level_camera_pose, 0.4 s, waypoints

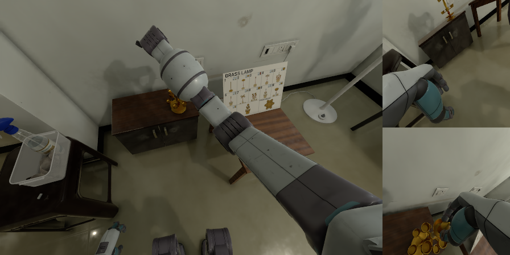R -89 512 665, -1 100 1, 57 -1 82, 22, tips 21 36 153, 34 79 155, 9 78 155. L -339 879 -87, 0 100 -1, 12 -1 -99, 45, tips 21 -25 153, 30 -91 154, 6 -91 154. Base. Head -7 58. Camera 1215, 0 85 53, 100 0 0
R478628416499600501557499582022t500500500i500500500m500500500 L415720228500600499512499401045t500500500i500500500m500500500 B500500500 E500500

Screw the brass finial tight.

R478628416499600501557499582003t503527491i499487496m499487494 L415720228500600499512499401046 E501500
